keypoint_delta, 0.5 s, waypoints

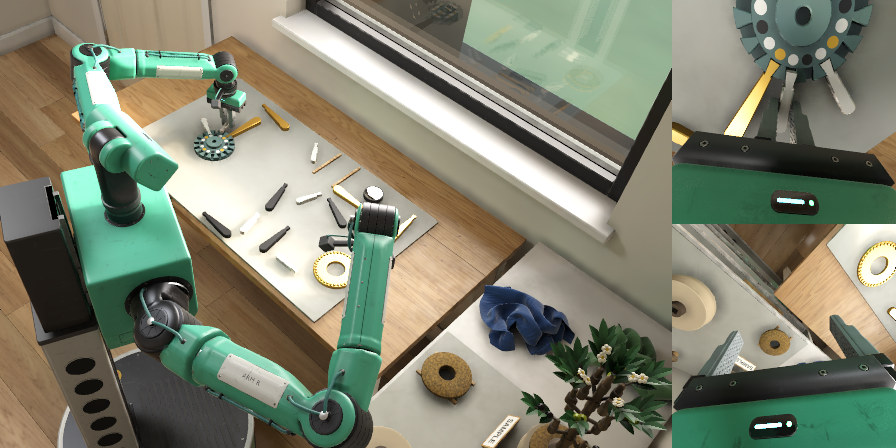R 139 1207 879, 1 100 1, -17 -1 99, 110. L -244 1499 1711, 1 100 0, -93 0 38, 15. Base. Camera 2317, 5 75 66, 100 -6 0

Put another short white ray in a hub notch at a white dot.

R500500499 L501513500504500498494500502 B500500500
